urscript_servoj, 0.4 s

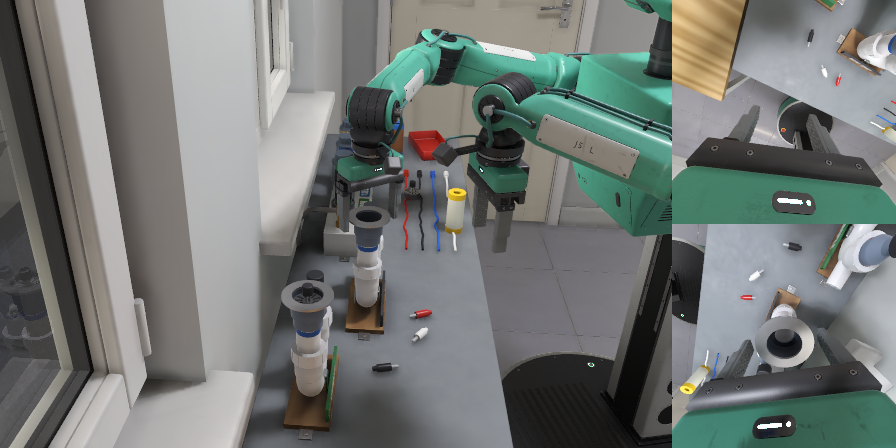R joints 104 -4 -99 56 -73 90 129, 664 112 234, 0 0 -100, 94 35 0, 95. L joints 122 59 -103 108 110 -99 50, 521 323 310, -1 0 -100, 2 -100 0, 70. Torso joints 544. Base. Camera 909 1187 828, -15 -86 -48, -99 17 1
servoj([1.8235, -0.0784, -1.7258, 0.9842, -1.2710, 1.5678, 2.2573]) # right
rq_move(35) # right
servoj([2.1206, 1.0262, -1.7914, 1.8825, 1.9164, -1.7301, 0.8721]) # left
rq_move(92) # left
set_torso([0.544])
set_base([0.000, 0.000, 0.0000])

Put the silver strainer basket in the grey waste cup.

servoj([1.8884, -0.0498, -1.6913, 0.9997, -1.2370, 1.6298, 2.2547]) # right
servoj([2.1205, 1.0252, -1.7914, 1.8826, 1.9166, -1.7301, 0.8732]) # left
set_base([0.000, 0.000, 0.0001])
